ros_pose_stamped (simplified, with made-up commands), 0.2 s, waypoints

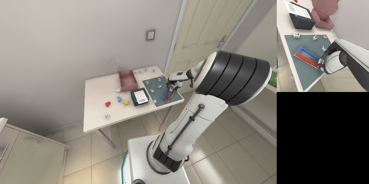R 496 -239 46, 5 -6 -100, 72 69 -1, 8, tips 21 46 176, 22 88 177, 10 64 89, -14 61 80, -31 59 72. Base. Camera 17 141 633, 64 -12 -76, -18 -98 0
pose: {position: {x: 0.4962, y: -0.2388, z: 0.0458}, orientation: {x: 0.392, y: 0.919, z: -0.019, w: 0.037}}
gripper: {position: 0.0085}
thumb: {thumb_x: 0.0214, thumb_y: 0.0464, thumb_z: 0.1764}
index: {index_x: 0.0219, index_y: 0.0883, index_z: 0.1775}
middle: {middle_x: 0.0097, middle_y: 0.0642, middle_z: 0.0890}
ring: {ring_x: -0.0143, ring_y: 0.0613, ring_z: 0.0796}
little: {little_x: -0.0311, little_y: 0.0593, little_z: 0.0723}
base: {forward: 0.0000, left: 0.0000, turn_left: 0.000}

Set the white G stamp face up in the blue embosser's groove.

pose: {position: {x: 0.4971, y: -0.2381, z: 0.0412}, orientation: {x: 0.394, y: 0.918, z: -0.018, w: 0.040}}
gripper: {position: 0.0000}
thumb: {thumb_x: 0.0216, thumb_y: 0.0555, thumb_z: 0.1740}
index: {index_x: 0.0230, index_y: 0.0802, index_z: 0.1753}
middle: {middle_x: 0.0096, middle_y: 0.0643, middle_z: 0.0890}
ring: {ring_x: -0.0145, ring_y: 0.0617, ring_z: 0.0792}
little: {little_x: -0.0304, little_y: 0.0589, little_z: 0.0721}
base: {forward: 0.0000, left: -0.0001, turn_left: 0.000}
